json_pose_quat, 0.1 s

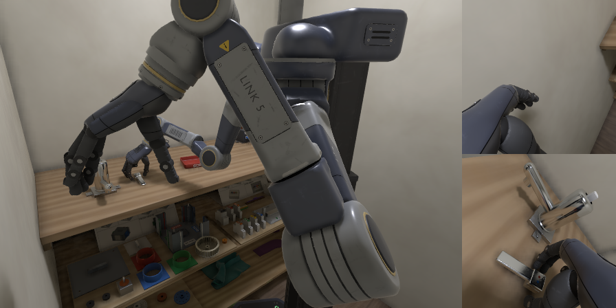R 529 -373 21, 11 -18 -98, 86 51 0, 42, tips 15 17 124, 23 74 125, 7 74 125, -10 40 66, -21 39 60. L 361 337 326, 0 0 -100, -100 0 0, 96, tips 15 12 123, 21 -106 124, 4 -106 125, -13 -107 122, -28 -104 102. Base. Camera 263 684 480, -12 -94 -33, -99 12 1
{"right": {"position": [0.529, -0.373, 0.021], "rotation": [0.092, 0.490, 0.865, -0.054], "gripper": 0.042, "thumb": [0.015, 0.017, 0.124], "index": [0.023, 0.074, 0.125], "middle": [0.007, 0.074, 0.125], "ring": [-0.010, 0.040, 0.066], "little": [-0.021, 0.039, 0.060]}, "left": {"position": [0.361, 0.337, 0.326], "rotation": [0.002, 0.707, -0.707, 0.000], "gripper": 0.096, "thumb": [0.015, 0.012, 0.123], "index": [0.021, -0.106, 0.124], "middle": [0.004, -0.106, 0.125], "ring": [-0.013, -0.107, 0.122], "little": [-0.028, -0.104, 0.102]}, "base": [0.000, 0.000, 0.000]}

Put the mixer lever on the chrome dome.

{"right": {"position": [0.528, -0.373, 0.018], "rotation": [0.093, 0.490, 0.865, -0.054], "gripper": 0.034, "thumb": [0.015, 0.021, 0.124], "index": [0.023, 0.069, 0.125], "middle": [0.007, 0.069, 0.125], "ring": [-0.010, 0.040, 0.065]}}
